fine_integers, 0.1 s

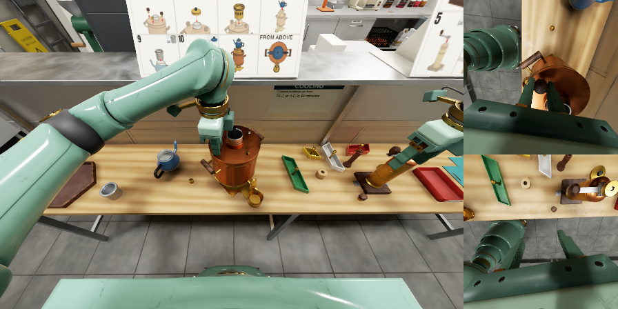R 378 -451 281, -2 -1 -100, 20 -98 0, 66. L 438 40 271, -1 0 -100, 99 -13 -1, 25. Base. Head 0 52. Camera 147 0 602, 62 0 -78, 0 -100 0
37796,-45119,28119,31211,3123,-271,6639,43769,4028,27110,-23545,-20759,84,2468,0,0,0,-10,9014

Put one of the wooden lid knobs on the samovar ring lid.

37805,-45109,28137,31212,3124,-265,6639,43727,4011,26967,-23528,-20677,176,0,-4,-13,0,-8,9013
